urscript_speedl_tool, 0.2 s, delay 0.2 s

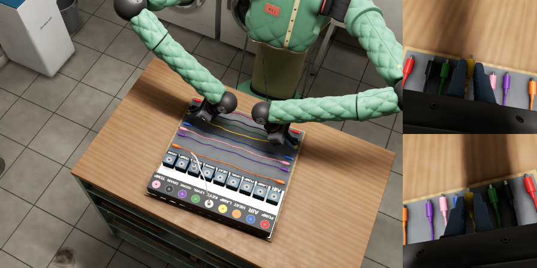R -51 1478 962, -64 73 23, 37 3 93, 12. L 348 1465 803, 63 74 -25, -37 -1 -93, 12. Base. Camera 1541, -1 86 50, 100 1 0

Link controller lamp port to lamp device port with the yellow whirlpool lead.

speedl(in_tool([-0.043, -0.039, -0.140, 0.02, -0.51, 0.53]), a=5) # right
rq_move(255) # right
speedl(in_tool([0.093, 0.079, -0.130, -0.02, -0.57, 0.00]), a=5) # left
rq_move(255) # left
set_base([0.000, 0.000, 0.00])
